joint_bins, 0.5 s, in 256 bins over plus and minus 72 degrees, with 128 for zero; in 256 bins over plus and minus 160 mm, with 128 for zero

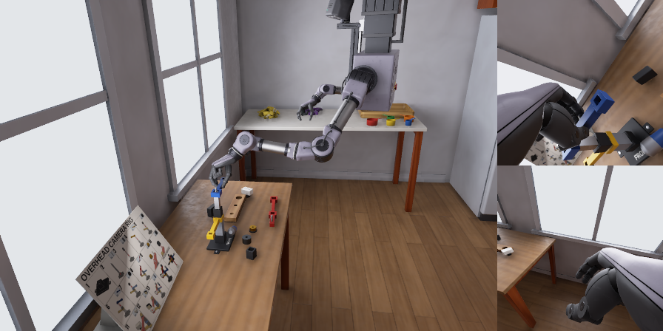R joints -6 60 116 77 -55 18, 456 -361 299, -8 46 -88, 99 17 0, 48, tips 15 16 124, 23 78 126, 5 79 125, -11 40 66, -27 38 59. L joints 15 42 79 14 -60 3, 522 654 259, -7 40 -91, -98 -22 -3, 9, tips 15 -35 123, 22 -60 125, 5 -59 125, -12 -43 56, -28 -40 51. Torso joints 654. Base. Camera -196 1803 897, 42 -83 -38, -90 -43 -5

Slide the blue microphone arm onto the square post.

128 128 128 128 128 128 127 128 128 128 128 128 128 128 128 128 128 128 128 128 128 128 129 121 115 121 141 126 0 128 128 128 128 128 128 128 128 128 128 128 128 128 128 128 128 128 128 128
